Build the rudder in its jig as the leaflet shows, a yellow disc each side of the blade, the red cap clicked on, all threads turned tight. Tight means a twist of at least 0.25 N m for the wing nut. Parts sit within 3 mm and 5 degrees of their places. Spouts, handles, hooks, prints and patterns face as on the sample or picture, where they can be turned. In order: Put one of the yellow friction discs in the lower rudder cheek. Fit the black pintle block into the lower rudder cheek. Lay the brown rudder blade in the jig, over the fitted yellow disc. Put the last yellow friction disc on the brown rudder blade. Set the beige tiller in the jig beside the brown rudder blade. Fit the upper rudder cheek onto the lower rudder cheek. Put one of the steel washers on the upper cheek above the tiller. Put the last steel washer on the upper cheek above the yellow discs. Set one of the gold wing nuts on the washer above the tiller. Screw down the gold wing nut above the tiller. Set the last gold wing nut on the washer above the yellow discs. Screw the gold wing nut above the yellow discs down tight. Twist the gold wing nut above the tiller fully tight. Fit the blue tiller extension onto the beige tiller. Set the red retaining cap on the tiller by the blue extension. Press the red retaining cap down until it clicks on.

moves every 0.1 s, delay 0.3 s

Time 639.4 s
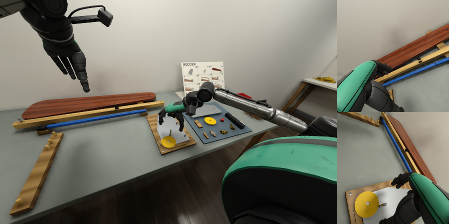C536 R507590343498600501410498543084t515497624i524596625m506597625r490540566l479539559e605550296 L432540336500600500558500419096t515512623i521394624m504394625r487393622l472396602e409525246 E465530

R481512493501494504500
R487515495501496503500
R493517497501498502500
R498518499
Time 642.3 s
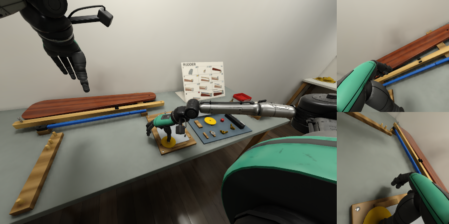C536 R494604339491600503405490529084t515498625i524596625m506597625r490540566l479539559e599538305 L432540336500600500558500419096t515512623i521394624m504394625r487393622l472396602e409525247 E465530

R498501495
R497501493
R496501492t503501500
R496501492
R496501492
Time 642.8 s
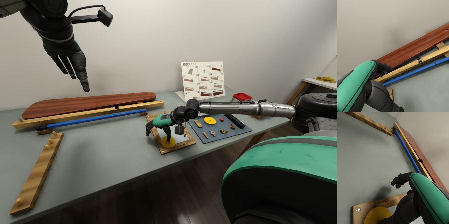C536 R494604337491600503405490529084t514497624i524596625m506597625r490540566l479539559e599538304 L432540336500600500558500419096t515512623i521394624m504394625r487393622l472396602e409525246 E465530

R496500492
R496498494
R497496496
R500493497t500500501
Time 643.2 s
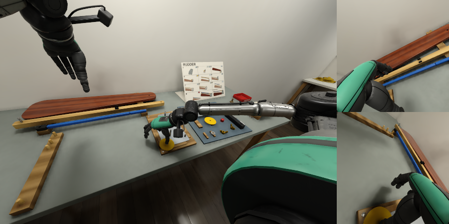C536 R492604334490599503405490529084t515497624i524596625m506597625r490540566l479539559e598537305 L432540336500600500558500419096t515512623i521394624m504394625r487393622l472396602e409525247 E465530

R504491497500500500500t499500500
R509491497499500498500
R515493495499500496500
R518496494499500496500t499499500e512523484
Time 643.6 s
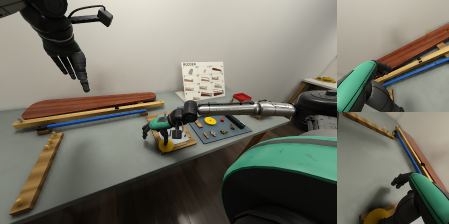C536 R491603332490599503405490529083t517498624i524596625m506597625r490540566l479539559e599537305 L432540336500600500558500419096t515512623i521394624m504394625r487393622l472396602e409525246 E465530

R519498494498500496500e511522483
R517500494498500496500e508516486
R512500496499500497500
R507501498
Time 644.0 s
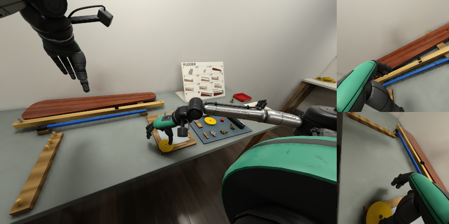C536 R496600331494600502405493529083t516498624i524596625m506597625r490540566l479539559e603545299 L432540336500600500558500419096t515512623i521394624m504394625r487393622l472396602e409525246 E465530

R502500500500500499500
hold
hold
hold
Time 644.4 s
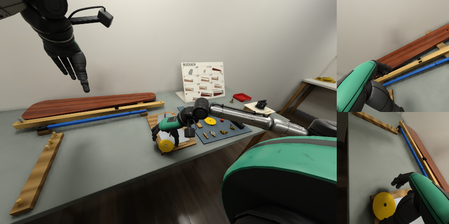C536 R502600329498600500404498529084t515497625i524596625m506597625r490540566l479539559e606552294 L432540336500600500558500419096t515512623i521394624m504394625r487393622l472396602e409526246 E465530

R501502499
R501504499
R500507500500499500500
R500510500
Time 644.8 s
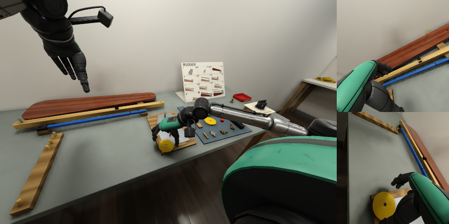C536 R502600329499600500404499529084t515497625i524596625m506597625r490540566l479539559e606551295 L432540336500600500558500419096t515512623i521394624m504394625r487393622l472396602e409526246 E465530

R501512499500499500500
R501512499
R501509500
R501506500
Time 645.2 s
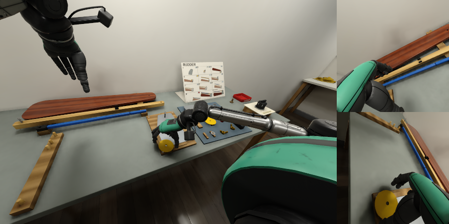C536 R503604329499600500404499528084t515497625i524596625m506597625r490540566l479539559e606551294 L432540336500600500558500419096t515512623i521394624m504394625r487393622l472396602e409526246 E465530

R500503500
R499502500
hold
Rt500501500m500500501
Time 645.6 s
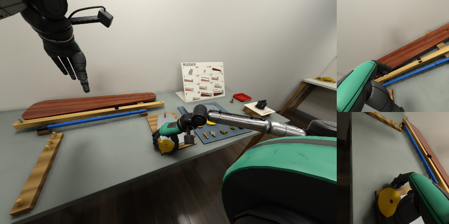C536 R503607329499600500404499528084t515497625i524596625m506597625r490540566l479539559e606551294 L432540336500600500558500419096t515512623i521394624m504394625r487393622l472396602e409526246 E465530

hold
Rt500502500m500501501
Rt500503500i500496500m500497501
R501501500t500508500i500494500m500495500
Rt500511500i500494500
Rt500506500i500494500m500495500
R500501499t500506500i500495500m500495500
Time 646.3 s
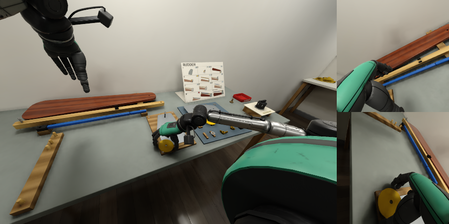C536 R503607329498600501404498528083t515497624i524595625m506595625r490540566l479539559e606551295 L432540336500600500558500419096t515512623i521394624m504394625r487393622l472396602e409526247 E465530

Rt500505500m500495500
R500501500m500495500
Rt500505500i500498500m500498500
Rt500509500i499495500m500497500r500500497l500501498
